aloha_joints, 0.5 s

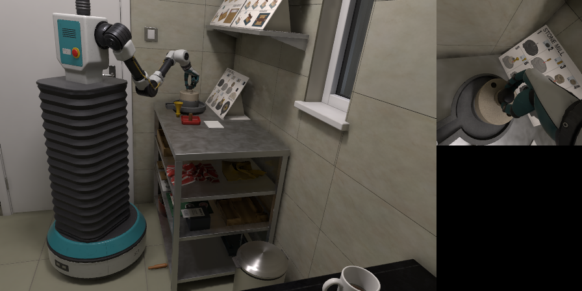R joints 33 2 93 -5 -90 11, 582 -265 1001, 0 1 -100, 98 -22 0, 30, tips 14 24 124, 24 69 125, 6 69 125, -10 40 64, -21 40 58. Torso joints 406. Base. Camera -1176 -1222 1390, 86 35 -36, 41 -91 8
[0.582, 0.037, 1.630, -0.091, -1.566, 0.186, 0.32, 0.014, 0.024, 0.124, 0.024, 0.069, 0.125, 0.006, 0.069, 0.125, -0.010, 0.040, 0.064, -0.021, 0.040, 0.058, 0.406, 0.000, 0.000, 0.000]

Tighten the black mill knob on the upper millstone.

[0.703, -0.124, 1.317, -0.677, -1.675, 0.957, 0.13, 0.020, 0.055, 0.114, 0.022, 0.053, 0.121, 0.005, 0.055, 0.120, -0.010, 0.040, 0.059, -0.020, 0.041, 0.054, 0.406, 0.000, 0.000, 0.000]
